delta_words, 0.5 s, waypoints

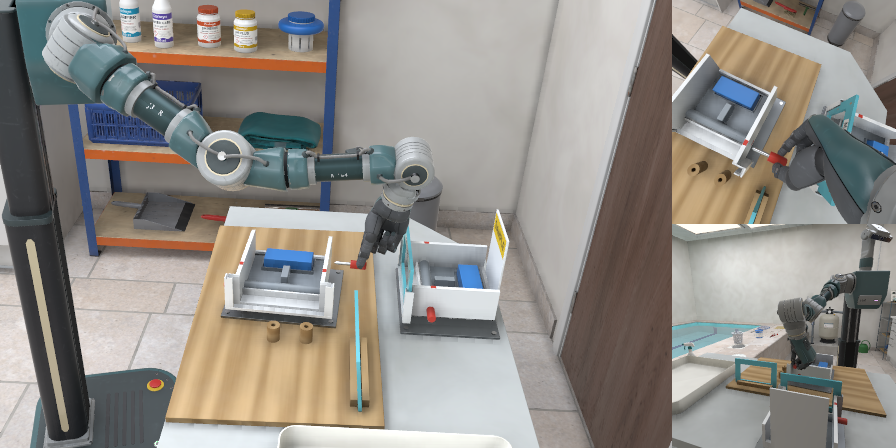R 85 745 1135, -34 82 -45, 6 50 87, 4, tips 15 32 124, 16 57 126, 7 45 63, -10 42 56, -22 42 51. Base. Camera 874, 3 51 86, 100 -5 0

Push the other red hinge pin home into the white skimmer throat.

R left 1 down 43 away 1 cw 1 close 4t501510497i502488496m500500500r500500500l500500500 B500500500
